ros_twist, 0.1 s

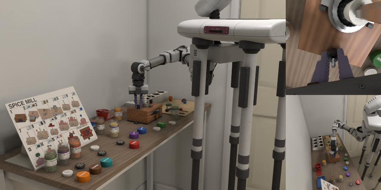R 558 183 105, 0 -1 -100, -60 -80 0, 16. Base. Camera -942 1361 620, 76 -61 -23, -63 -78 0

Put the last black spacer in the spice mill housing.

twist: {linear: {x: 0.000, y: 0.000, z: 0.000}, angular: {x: 0.00, y: 0.00, z: 0.00}}
gripper: {position: 0.026}
cmd_vel: {linear: {x: 0.000, y: 0.000}, angular: {z: 0.00}}
